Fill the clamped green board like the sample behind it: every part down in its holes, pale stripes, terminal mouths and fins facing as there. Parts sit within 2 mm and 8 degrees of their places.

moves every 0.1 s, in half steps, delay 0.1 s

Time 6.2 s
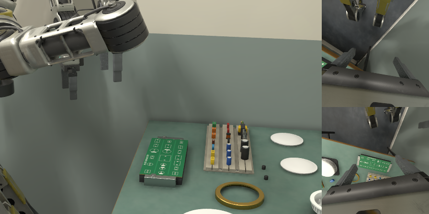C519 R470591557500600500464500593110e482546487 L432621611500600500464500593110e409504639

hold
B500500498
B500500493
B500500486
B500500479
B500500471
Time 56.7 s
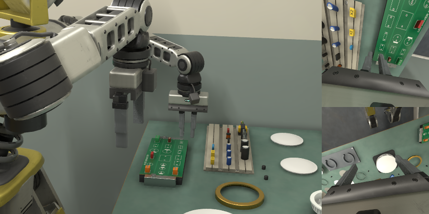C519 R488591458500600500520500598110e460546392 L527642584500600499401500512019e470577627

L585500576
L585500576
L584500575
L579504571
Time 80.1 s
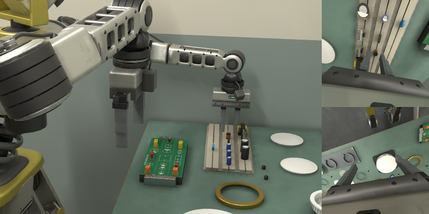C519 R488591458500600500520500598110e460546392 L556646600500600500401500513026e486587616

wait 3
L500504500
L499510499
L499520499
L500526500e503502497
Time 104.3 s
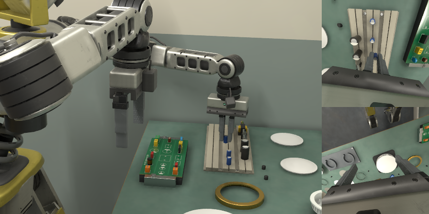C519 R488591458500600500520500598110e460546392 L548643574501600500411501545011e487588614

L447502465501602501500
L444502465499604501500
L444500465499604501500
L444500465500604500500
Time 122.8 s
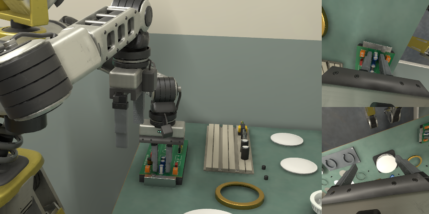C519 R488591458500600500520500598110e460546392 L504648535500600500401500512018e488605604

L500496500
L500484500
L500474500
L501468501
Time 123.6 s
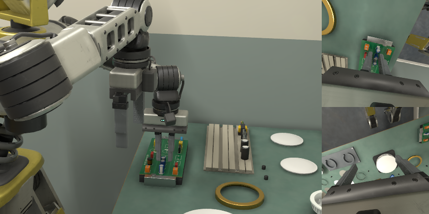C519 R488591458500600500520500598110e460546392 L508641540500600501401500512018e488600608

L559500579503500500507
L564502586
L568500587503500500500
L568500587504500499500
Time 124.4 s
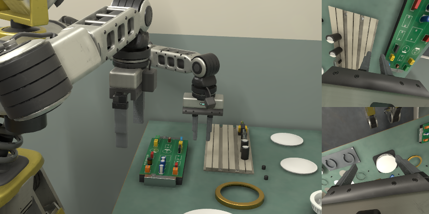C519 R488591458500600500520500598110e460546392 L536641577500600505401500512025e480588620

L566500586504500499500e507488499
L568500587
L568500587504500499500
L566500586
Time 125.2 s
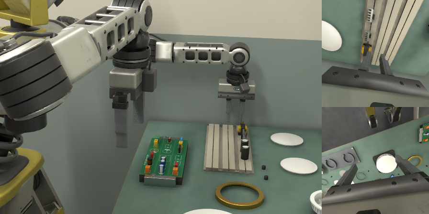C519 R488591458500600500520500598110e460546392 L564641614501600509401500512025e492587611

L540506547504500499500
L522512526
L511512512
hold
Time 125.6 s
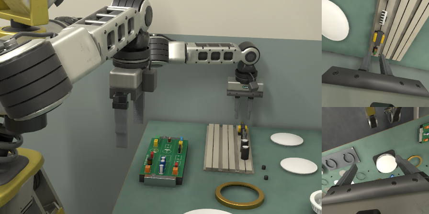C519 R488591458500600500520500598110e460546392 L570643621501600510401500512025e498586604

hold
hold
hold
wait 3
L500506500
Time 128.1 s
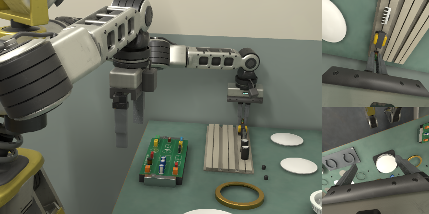C519 R488591458500600500520500598110e460546392 L570645621501599510401500512007e498587604

L482458487
L465478475e458496546
L443494458
L425500445
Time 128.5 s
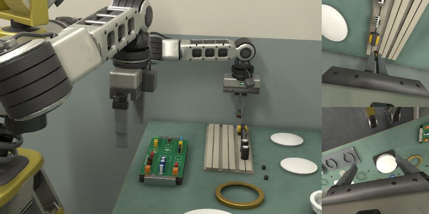C519 R488591458500600500520500598110e460546392 L563639616502599511401500512007e490586613

L415502438
L409502435
L409500435
L409500435
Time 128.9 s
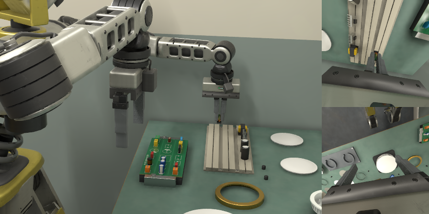C519 R488591458500600500520500598110e460546392 L544639603502599511401500513007e476583624

L411502433
L411502433
L411500433
L413500436
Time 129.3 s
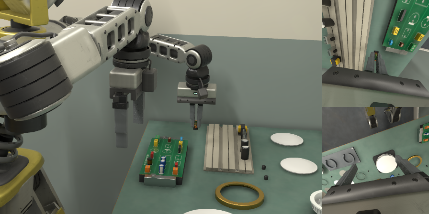C519 R488591458500600500520500598110e460546392 L525639589502599511401500513007e468577628

L422502442
L433506451
L453518465
L475530480
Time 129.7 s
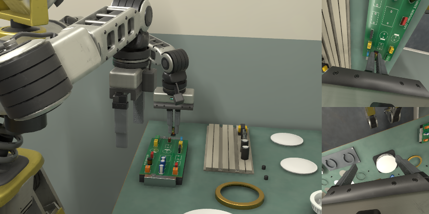C519 R488591458500600500520500598110e460546392 L510641578501599511401500512007e466576629

L490528490
L497520497
hold
hold
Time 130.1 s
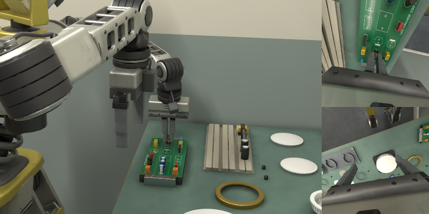C519 R488591458500600500520500598110e460546392 L509645577501599510401500512007e467577629

hold
hold
L500500500
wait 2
L500502500
L500506500
L500510500
L500512500
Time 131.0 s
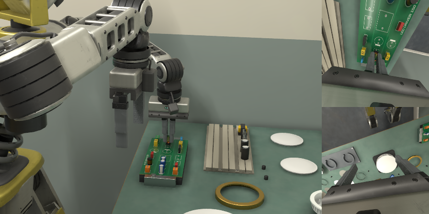C519 R488591458500600500520500598110e460546392 L509646577501599510401500512007e467578629

L500510500
hold
hold
L500502500500500500510
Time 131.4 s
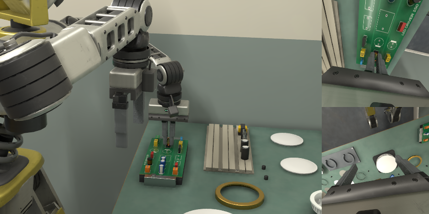C519 R488591458500600500520500598110e460546392 L509647577501599510401500512007e467578629

L500502500500500500507
hold
hold
L500494500
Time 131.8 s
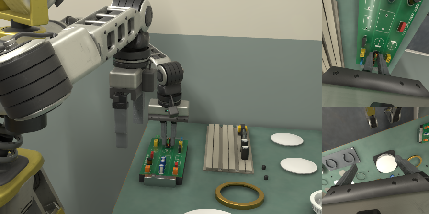C519 R488591458500600500520500598110e460546392 L509647577501599510401500512014e467578629

L500484500
L500472500
L500464500
L507466502
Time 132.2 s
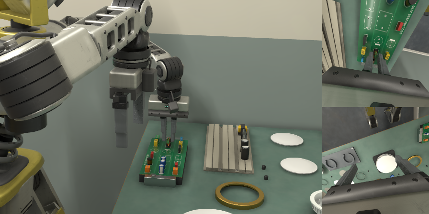C519 R488591458500600500520500598110e460546392 L509642577501599510401500512014e466576629

L518482505
L538496513497500500500
L562500524
L582500530496500501500
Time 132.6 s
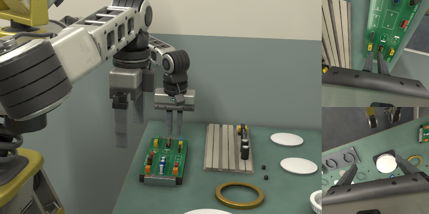C519 R488591458500600500520500598110e460546392 L517640580501600509401500512014e468578628

L593502533496500501500
L600500537494500500512e539528477
L603500537494500500500e549524470
L603500537496500499500
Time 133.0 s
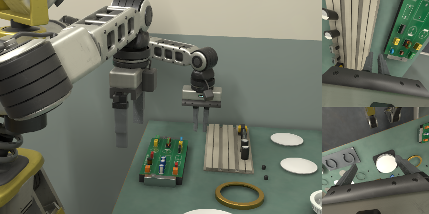C519 R488591458500600500520500598110e460546392 L538640588500600505401499512026e477584623

L603500537496500499500
L600500537496500499500
L594500534497500500500
L579502530497500500500
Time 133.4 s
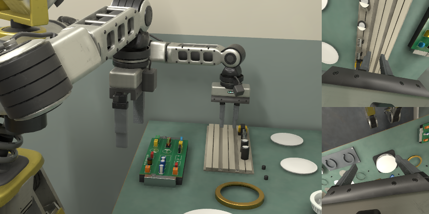C519 R488591458500600500520500598110e460546392 L559640595499600501401499512026e489588613

L556506521
L534508515
L515512507
L506512503
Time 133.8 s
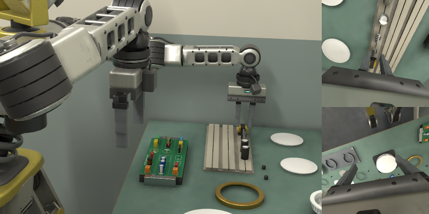C519 R488591458500600500520500598110e460546392 L567642598499600500401499512026e496589606

hold
L500502500
hold
hold
hold
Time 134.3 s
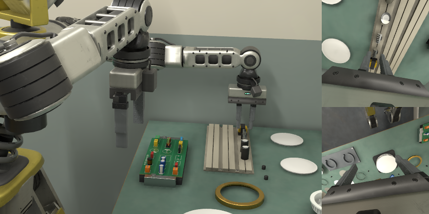C519 R488591458500600500520500598110e460546392 L567642598500600500401500512026e496589606

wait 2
L499506499
L499514499
L500528500
L500536500
L500532500
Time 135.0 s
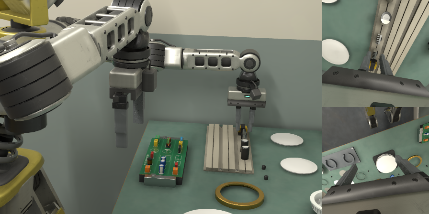C519 R488591458500600500520500598110e460546392 L567647598500600500401500512026e496591605

L500520500
hold
hold
L500500500500500500474
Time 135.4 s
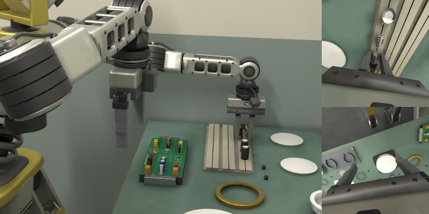C519 R488591458500600500520500598110e460546392 L567650598500600500401500512026e495592605

hold
hold
hold
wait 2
L500490500
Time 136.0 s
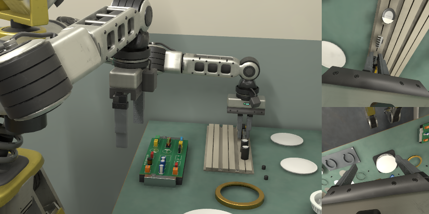C519 R488591458500600500520500598110e460546392 L567650598500600500401500512013e495592605

L500476500
L496456499
L490446493
L475458480
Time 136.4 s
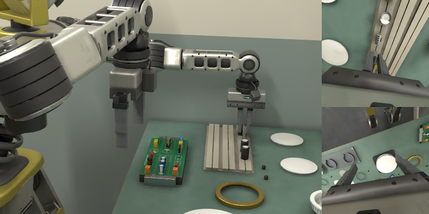C519 R488591458500600500520500598110e460546392 L566642598500600500401500512013e495589607

L457478464
L436494451e460498539
L423498441e458492540
L416500433
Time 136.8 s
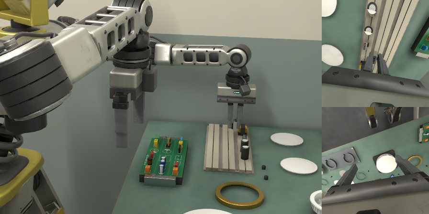C519 R488591458500600500520500598110e460546392 L554639588500600501401500512013e487588615

L413502431
L414502431
L415500432
L415500432
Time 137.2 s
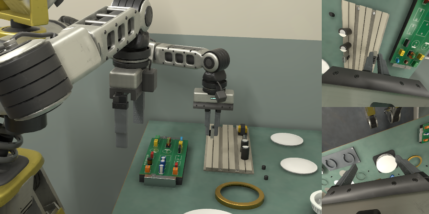C519 R488591458500600500520500598110e460546392 L535639573500600501401500512013e480588620

L415502432
L423504438
L436506448
L457518464
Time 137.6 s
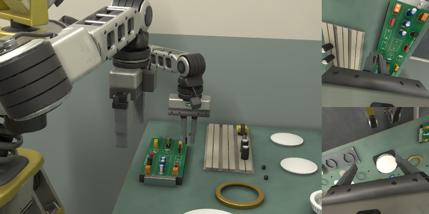C519 R488591458500600500520500598110e460546392 L519640560500600501401500512013e479590620

L475528480
L489526491
L499518499
hold
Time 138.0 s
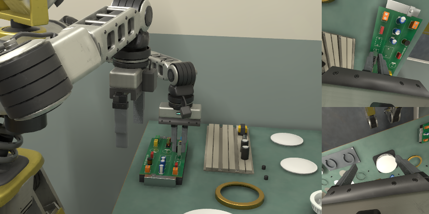C519 R488591458500600500520500598110e460546392 L516645558500600500401500512013e479592619

L501504501
hold
L500500500
hold
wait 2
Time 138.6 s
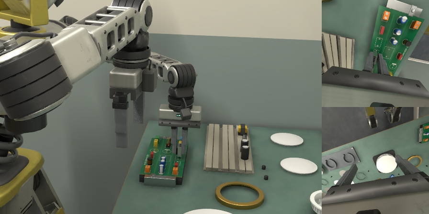C519 R488591458500600500520500598110e460546392 L516645558500600500401500512013e479592619

hold
L500502500
L500506500
L500510500
L500510500
L500510500
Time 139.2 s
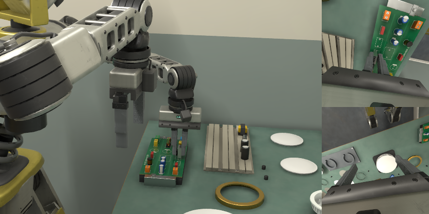C519 R488591458500600500520500598110e460546392 L516647558500600500401500512013e478592619

hold
hold
hold
L500502500500500500510
L500502500500500500505
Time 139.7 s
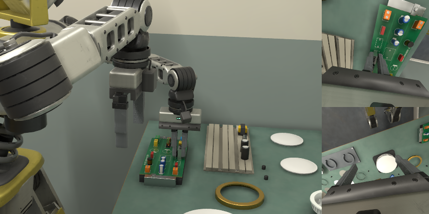C519 R488591458500600500520500598110e460546392 L516647558500600500401500512020e478593619

hold
hold
L500494500
L500484500
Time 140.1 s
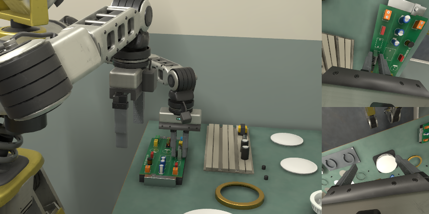C519 R488591458500600500520500598110e460546392 L516647558500600500401500512018e478593619

L500472500
L500458500
L507460504
L515478510
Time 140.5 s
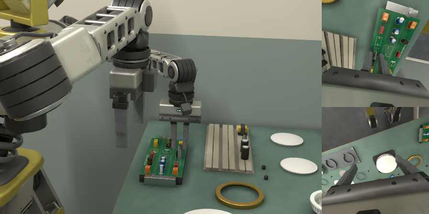C519 R488591458500600500520500598110e460546392 L516640558500600500401500512018e479590619

L535492519
L559498535
L577500545
L588500551
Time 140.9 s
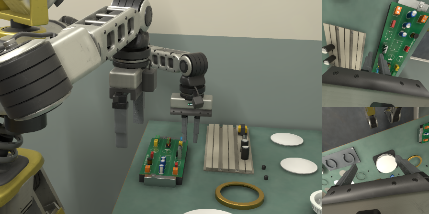C519 R488591458500600500520500598110e460546392 L528639565500600500401500512018e481590619

L594500554499500499508
L595500555
L597500557
L595500555
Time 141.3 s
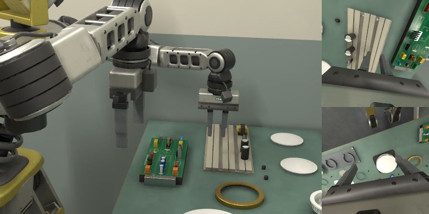C519 R488591458500600500520500598110e460546392 L548639577500600499401500512026e487591614

L588504551e543494464
L574510542
L555514531
L532518519
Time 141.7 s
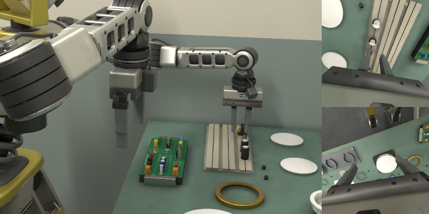C519 R488591458500600500520500598110e460546392 L564641586499600499401500512026e495590606

L515514510
L506506503
hold
hold
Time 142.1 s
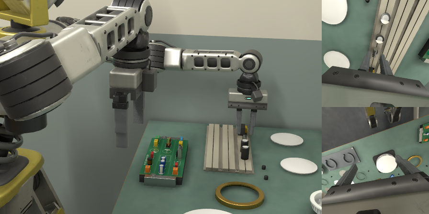C519 R488591458500600500520500598110e460546392 L566642587500600499401500512026e496590605

hold
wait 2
L500506500
L500514500
L500528500
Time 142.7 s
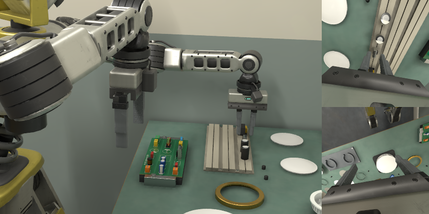C519 R488591458500600500520500598110e460546392 L566644587500600500401500512026e496591605

L500538500
L500532500
L500520500
hold
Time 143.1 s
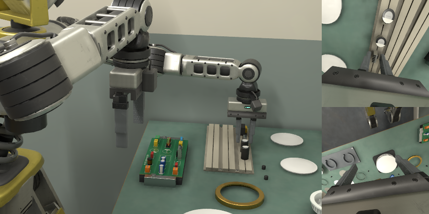C519 R488591458500600500520500598110e460546392 L566650587500600500401500512026e496593604

hold
hold
L500500500500500500474
hold
hold
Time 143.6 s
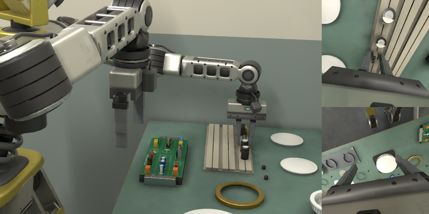C519 R488591458500600500520500598110e460546392 L566650587500600500401500512013e496593604

hold
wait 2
L500490500
L499478499
L497454497
